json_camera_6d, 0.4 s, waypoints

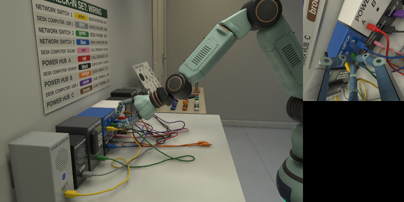R -116 72 894, -83 47 30, 52 85 7, 19, tips 0 -18 145, 14 8 145, -16 9 145. Base. Camera 381, -1 -98 -22
{"arm": {"position": [-0.116, 0.072, 0.894], "rotation": [0.225, -0.212, 0.951, 0.515, 0.854, 0.069], "gripper": 0.019, "thumb": [0.000, -0.018, 0.145], "index": [0.014, 0.008, 0.145], "middle": [-0.016, 0.009, 0.145]}, "base": [0.000, 0.000, 0.000]}

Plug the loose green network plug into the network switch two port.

{"arm": {"position": [-0.125, 0.083, 0.899], "rotation": [0.183, -0.218, 0.959, 0.540, 0.837, 0.087], "gripper": 0.027, "thumb": [0.000, -0.021, 0.147], "index": [0.019, 0.010, 0.147], "middle": [-0.019, 0.011, 0.147]}, "base": [0.000, 0.000, 0.000]}
